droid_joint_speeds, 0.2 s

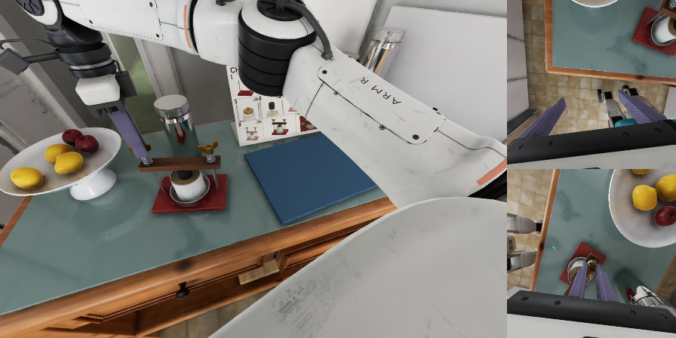R joints 107 -5 -96 43 107 -97 -38, 556 16 184, 0 0 -100, 100 -7 0, 19. L joints -22 126 45 118 -53 89 -132, 347 272 229, 0 0 -100, 0 -100 0, 128. Torso joints 385. Base. Head -31 46. Camera 139 -41 455, 59 -36 -72, -52 -86 0

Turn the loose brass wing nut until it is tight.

[0.01, 0.00, -0.02, -0.01, 0.01, 0.00, 2.04, 0.90, 0.00, 0.01, 0.00, -0.01, 0.01, 0.00, 0.00, 0.00, -0.002, 0.000, 0.000, 0.00, 0.00, 0.00]
